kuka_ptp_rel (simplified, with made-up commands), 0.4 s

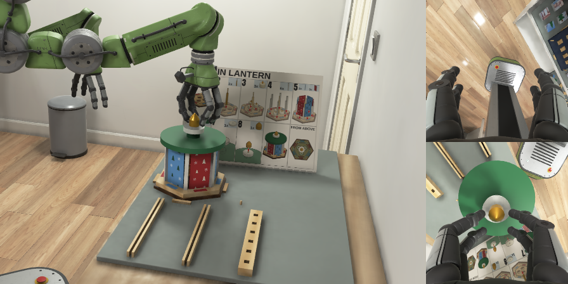R joints 17 -12 89 35 121 146 -6, 496 -328 208, 0 0 -100, -34 94 0, 40, tips 18 -28 146, 18 28 146, -18 28 146, -18 -28 146. L joints -6 -49 71 90 122 146 -131, 345 171 123, 0 0 -100, 20 -98 0, 126, tips 18 74 147, 18 -74 147, -18 -74 147, -18 74 147. Torso joints 741. Base. Camera -129 -1457 657, 48 80 -37, 87 -49 7

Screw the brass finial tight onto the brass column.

R: PTP_REL {A1 -0.75, A2 -4.07, A3 1.06, A4 4.77, A5 -3.21, A6 3.92, A7 -52.39}
R: GRIP(39.7)
L: PTP_REL {A1 -0.01, A2 -0.91, A3 1.57, A4 -0.72, A5 0.11, A6 -0.14, A7 0.12}
SET_torso({t1 -2.8})
